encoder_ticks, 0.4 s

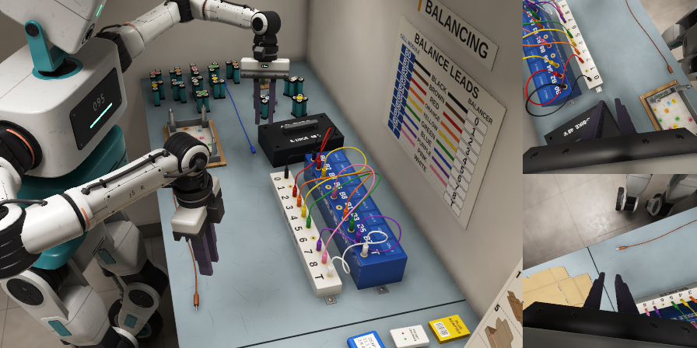R joints 112 48 -101 106 101 -88 57, 460 -220 193, 9 0 -100, 0 100 0, 24. L joints 108 77 -102 104 110 -82 127, 430 342 161, 7 -31 -95, -98 -20 0, 24. Torso joints 356. Base. Camera 730 -879 982, -19 75 -63, 97 25 0
3323,2599,895,3259,3199,1045,2693,24,3275,2923,884,3228,3296,1110,3497,24,356,0,0,2048

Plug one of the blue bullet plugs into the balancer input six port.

3324,2598,896,3258,3199,1043,2693,24,3218,3233,791,3313,3380,1370,3426,24,355,0,0,2048
